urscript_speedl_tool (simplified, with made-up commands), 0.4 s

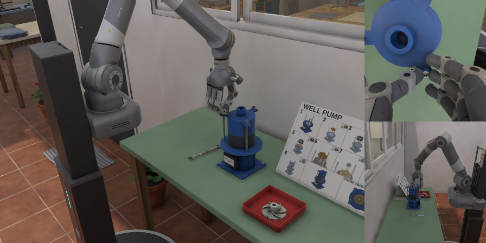R 115 628 1332, 1 100 0, -82 1 -58, 7, tips 0 -15 175, 30 10 176, 0 15 178, -30 12 176. Camera 891, -4 45 89, 100 8 0

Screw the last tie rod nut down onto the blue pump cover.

speedl(in_tool([0.001, -0.002, -0.002, -0.01, -0.01, 1.25]), a=5)
rq_move(255)
set_thumb([0.000, 0.000, 0.000])
set_index([0.000, 0.000, 0.000])
set_middle([0.000, 0.000, 0.000])
set_ring([0.000, 0.000, 0.000])
